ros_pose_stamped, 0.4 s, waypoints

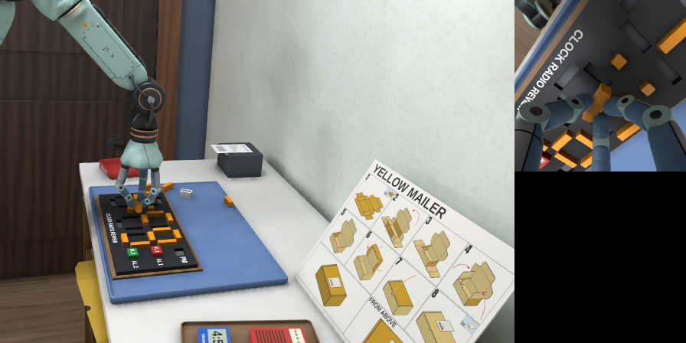R 373 68 924, -4 -2 -100, 92 40 -4, 11, tips 0 -17 147, 9 7 146, -10 7 146. Base. Camera 417 -1121 1463, 18 92 -35, 98 -15 10
pose: {position: {x: 0.3728, y: 0.0683, z: 0.9235}, orientation: {x: -0.547, y: -0.837, z: 0.019, w: 0.011}}
gripper: {position: 0.0109}
thumb: {thumb_x: 0.0000, thumb_y: -0.0173, thumb_z: 0.1470}
index: {index_x: 0.0087, index_y: 0.0070, index_z: 0.1458}
middle: {middle_x: -0.0097, middle_y: 0.0069, middle_z: 0.1456}
base: {forward: 0.0000, left: 0.0000, turn_left: 0.000}

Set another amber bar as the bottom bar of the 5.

pose: {position: {x: 0.3374, y: 0.0446, z: 0.9038}, orientation: {x: -0.631, y: -0.775, z: 0.026, w: 0.019}}
gripper: {position: 0.0000}
thumb: {thumb_x: 0.0000, thumb_y: -0.0116, thumb_z: 0.1447}
index: {index_x: 0.0059, index_y: 0.0038, index_z: 0.1438}
middle: {middle_x: -0.0079, middle_y: 0.0037, middle_z: 0.1443}
base: {forward: 0.0000, left: -0.0001, turn_left: 0.000}
